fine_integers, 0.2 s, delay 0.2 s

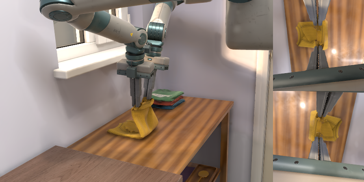R 468 -39 924, 12 14 -98, 99 -2 12, 4. L 468 56 923, 11 -14 -98, -99 -13 -10, 3. Base. Camera -98 1024 1285, 48 -83 -27, -87 -49 -5
46831,-3889,92389,-22153,-21933,-2857,359,46791,5622,92289,23187,-20587,2773,325,0,0,0

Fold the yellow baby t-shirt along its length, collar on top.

49855,-3986,90694,-22234,-22055,-3163,352,49854,5539,90581,23712,-20174,3152,354,7,-5,-1
